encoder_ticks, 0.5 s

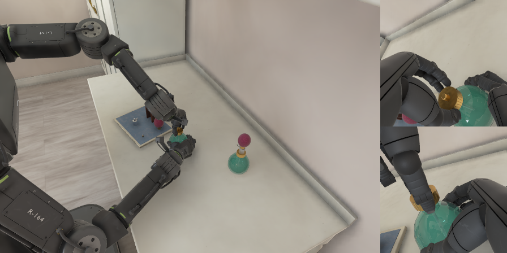R joints 20 27 -36 88 65 -25 37, 565 -52 803, 9 88 -47, 100 -9 2, 65, tips 13 2 105, 18 77 106, 3 81 106, -10 77 103, -23 77 91. L joints 93 -8 -119 67 70 -81 122, 567 -48 854, 0 0 -100, -77 -64 0, 33, tips 12 -16 104, 20 -62 106, 5 -63 106, -8 -34 56, -18 -33 50. Torso joints 692. Base. Camera 302 -633 1446, 35 66 -67, 89 -45 2
2281,2357,1643,3049,2787,1759,2468,65,13,2,105,18,77,106,3,81,106,-10,77,103,-23,77,91,3103,1956,692,2815,2848,1123,3434,33,12,-16,104,20,-62,106,5,-63,106,-8,-34,56,-18,-33,50,692,0,0,2048

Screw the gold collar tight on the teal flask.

2281,2357,1642,3046,2788,1758,2468,49,13,46,95,15,51,104,3,67,105,-8,69,103,-23,77,91,3100,1954,692,2809,2847,1124,3432,11,13,-22,104,20,-53,106,5,-55,105,-8,-34,55,-18,-33,49,692,0,0,2048
